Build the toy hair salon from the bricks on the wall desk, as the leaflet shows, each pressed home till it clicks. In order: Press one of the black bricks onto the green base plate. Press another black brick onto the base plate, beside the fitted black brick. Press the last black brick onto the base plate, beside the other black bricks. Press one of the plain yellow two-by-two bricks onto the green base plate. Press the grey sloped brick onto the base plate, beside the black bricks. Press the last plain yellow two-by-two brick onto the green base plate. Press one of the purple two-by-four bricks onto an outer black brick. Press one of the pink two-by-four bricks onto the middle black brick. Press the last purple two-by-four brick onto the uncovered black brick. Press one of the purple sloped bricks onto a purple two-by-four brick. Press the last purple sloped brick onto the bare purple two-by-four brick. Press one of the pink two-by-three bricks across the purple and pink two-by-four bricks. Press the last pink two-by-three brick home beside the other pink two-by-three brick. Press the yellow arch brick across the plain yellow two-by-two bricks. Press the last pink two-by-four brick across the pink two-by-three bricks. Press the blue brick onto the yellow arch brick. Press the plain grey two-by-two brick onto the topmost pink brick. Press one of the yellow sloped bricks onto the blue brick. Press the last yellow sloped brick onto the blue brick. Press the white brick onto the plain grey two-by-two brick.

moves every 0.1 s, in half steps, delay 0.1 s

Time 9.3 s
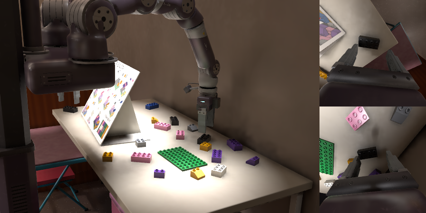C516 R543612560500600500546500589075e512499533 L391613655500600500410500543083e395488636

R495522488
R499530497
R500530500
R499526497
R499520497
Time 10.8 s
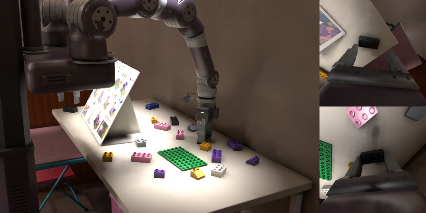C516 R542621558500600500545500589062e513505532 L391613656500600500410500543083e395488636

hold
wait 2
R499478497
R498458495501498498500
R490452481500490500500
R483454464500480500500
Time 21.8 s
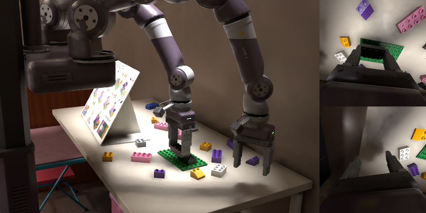C516 R562609470500600500419500558072e528490474 L515611507500600500450500587063e477498528

hold
hold
L496498503
R496496503 L495498504
R495496504
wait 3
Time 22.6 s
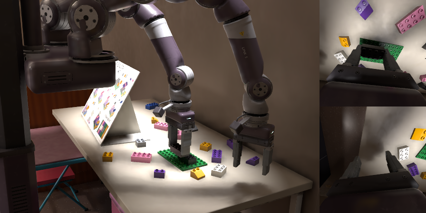C516 R562609470500600500419500558072e528490474 L514611507500600500450500587063e477498528

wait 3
L495510502500502500500
L490522502
L493524501
L499518502
L499516502
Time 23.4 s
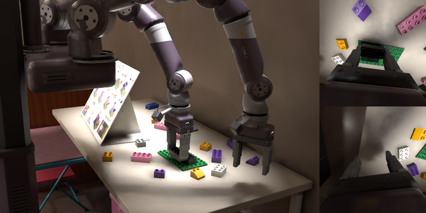C516 R562609470500600500419500558072e528490474 L513615507500600501451499587063e477502527

L499514502
L499510502
L500506500
L497504501
L496506500
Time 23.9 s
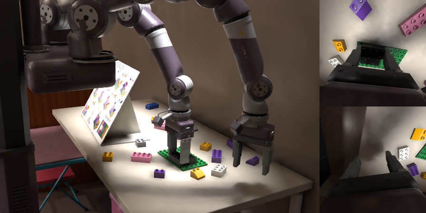C516 R562609470500600500419500558072e528490474 L514619507500600501451499587063e477505527

hold
hold
L495502502
L495498502
L496496500
L498496499
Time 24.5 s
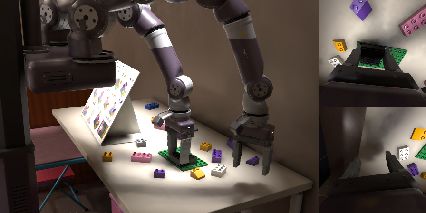C516 R562609470500600500419500558072e528490474 L514619507500600501451500587063e477505527

L498500499
L497504501
L497504501
L497504501
hold
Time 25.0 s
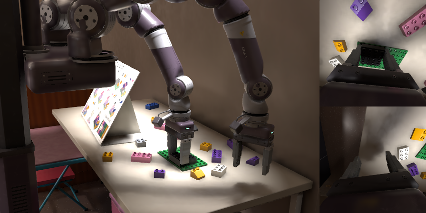C516 R562609470500600500419500558072e528490474 L514619507500600501451500587063e477505527

hold
L497512501
L497518501
L497522501
L497526501
hold
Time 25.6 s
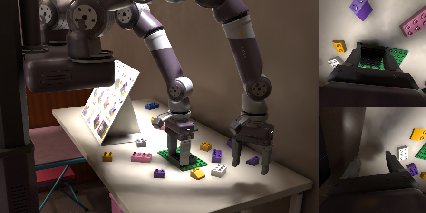C516 R562609471500600500419500558072e528490474 L514620507500600501451499587063e477507527

hold
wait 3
L496510503
L496502503500502500510
L496500503
hold
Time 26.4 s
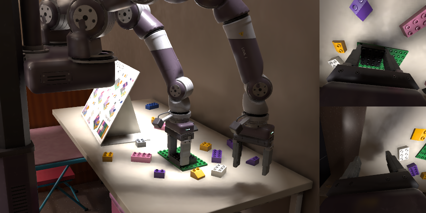C516 R562609470500600500419500558072e528491474 L514620507500600501452499588067e477507527

L497496501
L497492501
R497498501 L497474501
L498456504498500499511
L497456519
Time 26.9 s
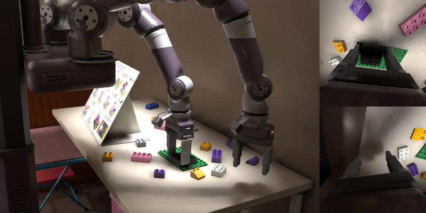C516 R562609470500600500419500558072e528490474 L514618507500600500452500588073e477504527

L498466538500504500500
L499476561502508501500
L499482579502508501500
L500488593500508500500
L498494601500510500500
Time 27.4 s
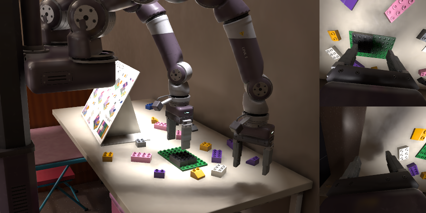C516 R562609471500600500419500558072e528490474 L514609519500600500456500590084e479493535

L499496604502512501500
L500498602503512499500
L500500602503512499500
L500502602502510501500
L501502605500510500500
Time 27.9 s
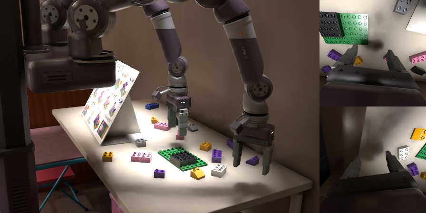C516 R562609471500600500419500558072e528490474 L515609547500600500466500594084e482489553

L499502604501512498500
L499502604503512499500
L500502602502510501500
L499504604502510501500
L499504604503512499500
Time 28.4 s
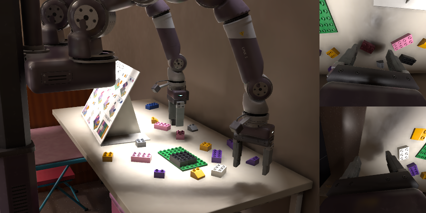C516 R562609471500600500419500558072e528490474 L515609575500600499476501597084e483490572

L499504604503512499500
L500502602503510499500
L500502598502510501500
L500502589500510500500
L499502570501508498500
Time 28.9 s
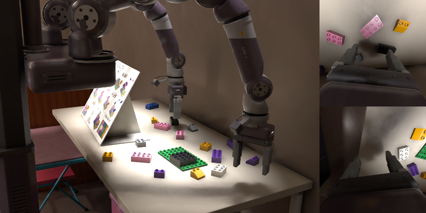C516 R562609471500600500419500558072e528490474 L515611602500600500486500599084e480494590

L497504548
L500504525503502499500
L499504506
hold
L497500501
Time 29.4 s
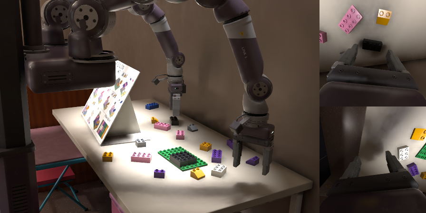C516 R562609471500600500419500558072e528490474 L516612613500600500490500600084e479497597

hold
hold
hold
L498512499
L499524497
L499530497
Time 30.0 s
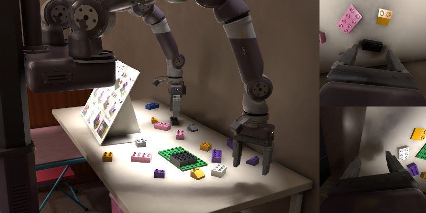C516 R562609470500600500419500558072e528490474 L516614613500600500490500600084e479498597

L498530499
L497528501
L497520501
L497510501
hold
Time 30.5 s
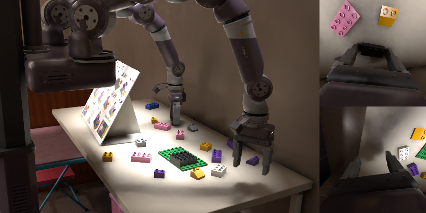C516 R562609471500600500419500558072e528490474 L516621613500600500490500600084e480506597

hold
L497496501500500500460
L497498501500500500460
L497498501500500500460
L498498499500500500490
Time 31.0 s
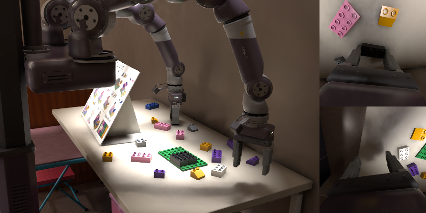C516 R562609470500600500419500558072e528490474 L516622613500600500490500599063e480506597

L498498499500500500490
L497498501500500500490
hold
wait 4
L499488502
L499476497498500499500
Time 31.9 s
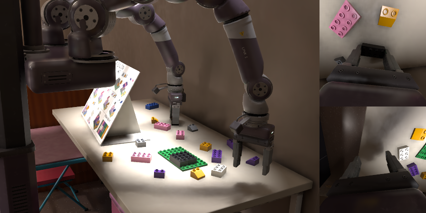C516 R562609471500600500419500558072e528490474 L516621613500600500490500599063e480506597

L500468479498498499500
L503466456500494500500
L507466431500492500500
L510468414500490500500
L510472405497490501500
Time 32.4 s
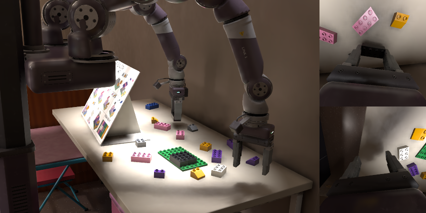C516 R562609471500600500419500558072e528490474 L518613601501600501485499599063e481497591

L511474404497488501500
L510480405498488499500
L509488403498488499500
L511494404497490501500
L511498404497490501500
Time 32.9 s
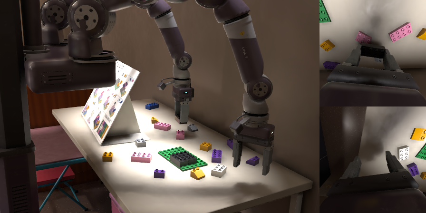C516 R562609470500600500419500558072e528490474 L521608575500600501474500597063e483491573

L511502404498488499500
L511502404498488499500
L511502404498488499500
L511504404498488499500
L510504405498490499500
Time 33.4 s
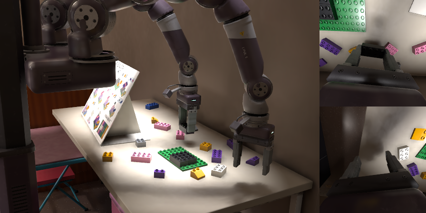C516 R562609470500600500419500558072e528490474 L524609549500600500464500593063e484493556

L510504405497490501500
L511504404498488499500
L511504408498488499500
L508504422498490499500
Re498502499 L505504439498494499500e498526465
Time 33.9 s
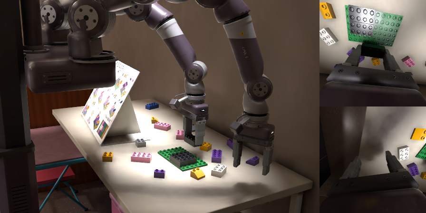C516 R562609470500600500419500558072e528490474 L528610523500600500454500589063e483501540

L503504461498496499500
L501504478
L500502491
L498504499
hold
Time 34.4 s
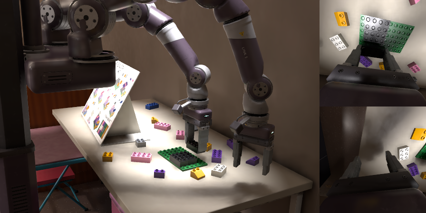C516 R562609471500600500419500558072e528490474 L529612515500600500452500588063e482506535

hold
hold
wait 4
L497506501502500501500
L497514501
L496520500
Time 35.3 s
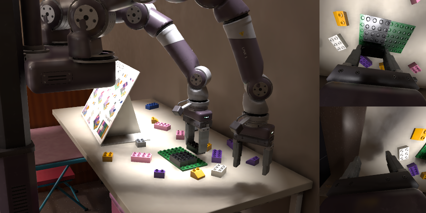C516 R562609470500600500419500558072e528490474 L529613515499600501452499588063e482507535

L496518498
L496518500
L497514501
L496510500
L497506501
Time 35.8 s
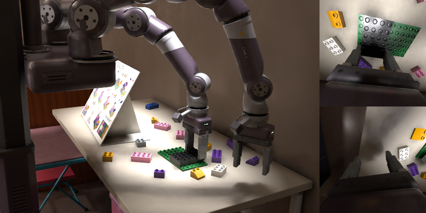C516 R562609470500600500419500558072e528490474 L529619515499600501452499588063e482513534

L497504501
L497502501
L497502501
hold
hold
L497510501
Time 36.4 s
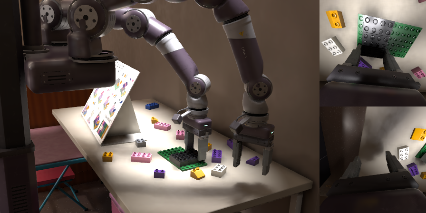C516 R562609471500600500419500558072e528490474 L529619515500600501452499588063e482514534

L497516501
L496520503
L496524503
hold
hold
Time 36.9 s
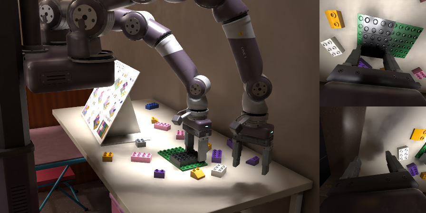C516 R562609470500600500419500558072e528491474 L529620515500600501452499587063e482516535

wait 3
L496508503
L495500502500500500510
L495498502
hold
hold
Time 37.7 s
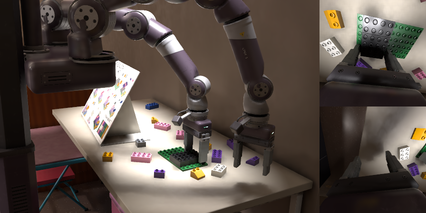C516 R563609470500600500419500558072e528490474 L529620515499600501452499587073e482515534

L495492502
L497474501
L498456504498502499479
L499454520498510499500
R496498503500500500479 L502464539500522500500
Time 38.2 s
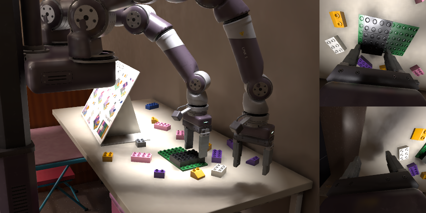C516 R562609470500600500419500558072e528490474 L529615515500600500452500588055e482509535

R492498519 L503474563500534500500
R486498538 L504482582500544500500
R480498559 L504488598502554501500
R476500575 L503494604502558501500
R472500587 L504498607503560499500
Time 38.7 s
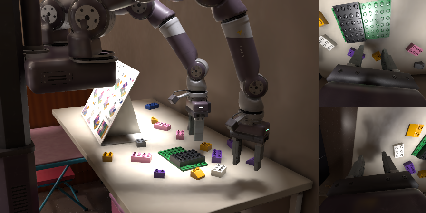C516 R560609478500600500419500558051e528489479 L530609533500600500485500599052e485499545

R470500595 L506502608503560499500
R469500597 L507502606502560501500
R468500598 L507504606500560500500
R468500598 L505504605501560498500
R468500598502498501500 L505504605503558499500
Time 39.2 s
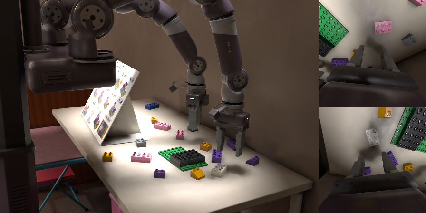C516 R552610503500600499419501558051e525488497 L532610562500600499540501591052e487499563

R469500597 L504504598503554499500
R469500597 L504504590503550499500
R470502590 L502504572503540499500
R473502581 L501502548501528498500
R478502566 L500504525501516498500
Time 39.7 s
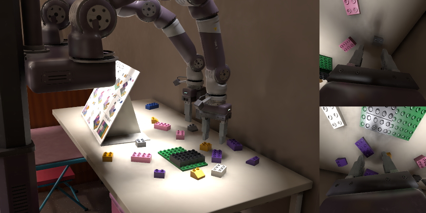C516 R544610529500600499418500558051e519489515 L534611587500600500578500562052e486503579

R484502546 L499504506
R490502522
R496504507
hold
hold
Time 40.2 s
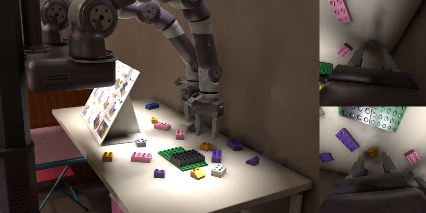C516 R541611539500600500418500558051e516491522 L534612590500600500582500557052e486504580

hold
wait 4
R499498497 L498498499
hold
hold
hold
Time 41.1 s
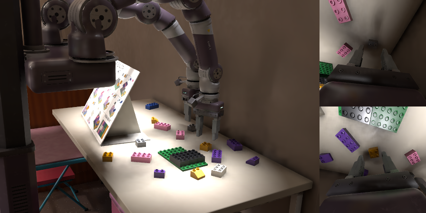C516 R541612539500600500418500558051e516491522 L534612590500600500582500557052e486504580

R498512504
R496524507500498500500
R497530505
R498530504
R497526501
